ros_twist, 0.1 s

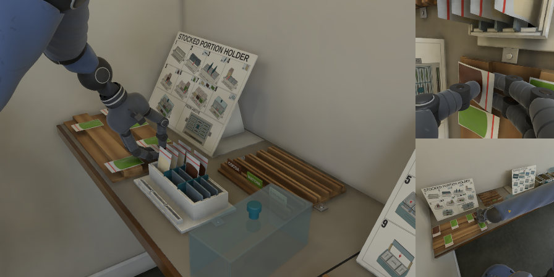R 695 34 40, 52 3 -85, -85 -4 -52, 10, tips 0 -18 177, 15 14 178, -15 14 178. Base. Camera 343 -853 518, 45 78 -44, 86 -50 -1

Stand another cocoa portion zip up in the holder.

twist: {linear: {x: 0.002, y: 0.004, z: 0.015}, angular: {x: 0.00, y: 0.00, z: 0.00}}
gripper: {position: 0.000}
thumb: {thumb_x: 0.000, thumb_y: -0.034, thumb_z: 0.003}
index: {index_x: 0.000, index_y: 0.039, index_z: -0.002}
middle: {middle_x: 0.000, middle_y: 0.039, middle_z: -0.002}
cmd_vel: {linear: {x: 0.000, y: 0.000}, angular: {z: 0.00}}
